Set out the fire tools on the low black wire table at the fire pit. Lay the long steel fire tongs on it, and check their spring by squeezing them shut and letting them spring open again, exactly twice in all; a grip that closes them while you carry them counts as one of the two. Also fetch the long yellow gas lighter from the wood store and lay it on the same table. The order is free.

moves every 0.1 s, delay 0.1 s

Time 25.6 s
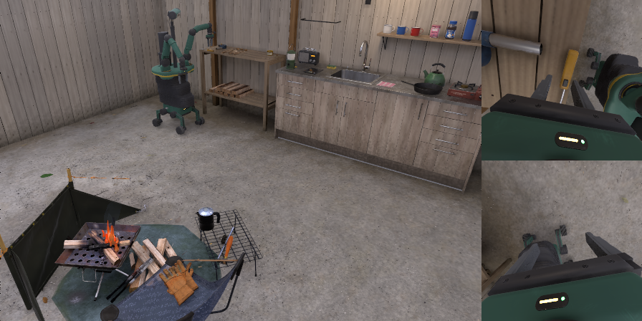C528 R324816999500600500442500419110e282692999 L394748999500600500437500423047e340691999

L503521485500501500500
L501519493
L500517498
L499515499
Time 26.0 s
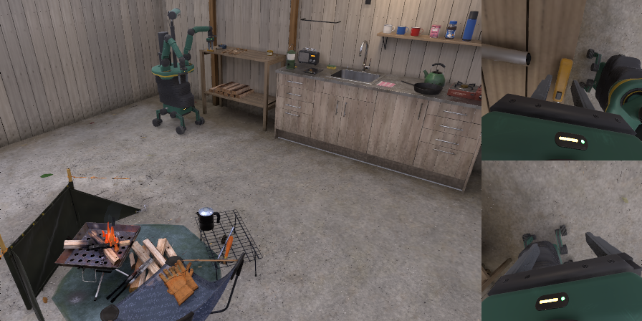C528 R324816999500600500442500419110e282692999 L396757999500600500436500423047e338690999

L499509500
L499502500
hold
L498498500500500499469
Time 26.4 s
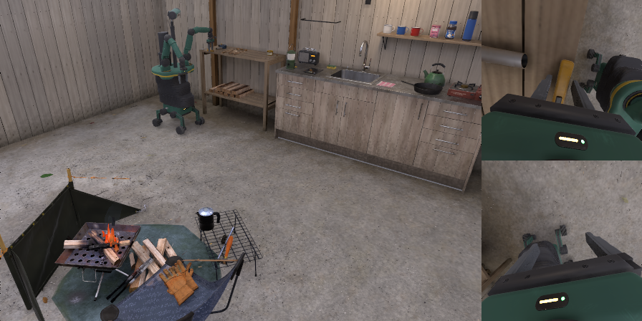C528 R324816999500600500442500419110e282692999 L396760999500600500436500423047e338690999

hold
L498498500500500500500
hold
hold
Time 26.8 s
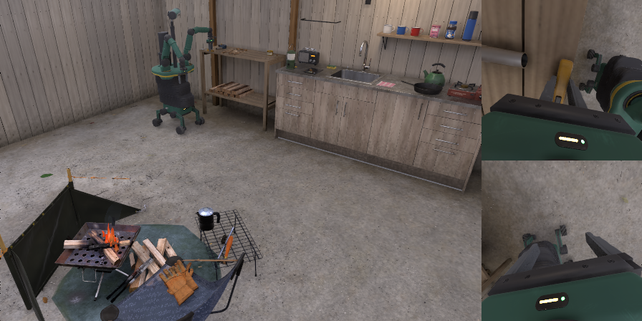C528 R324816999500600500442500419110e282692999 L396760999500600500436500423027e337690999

hold
L499486500
L499472499
L498457498
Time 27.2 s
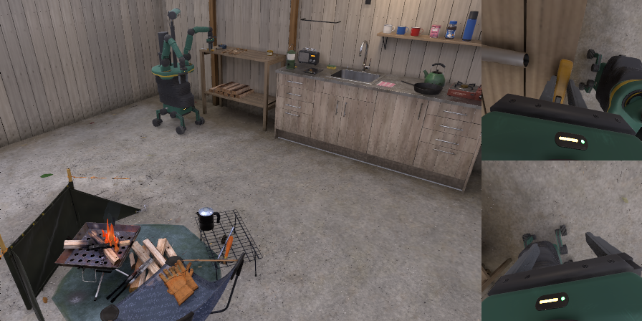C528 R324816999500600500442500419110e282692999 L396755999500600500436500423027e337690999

L497450496500498500500
L496461493500490500500
L495478490500481500500
L495488489500476500500
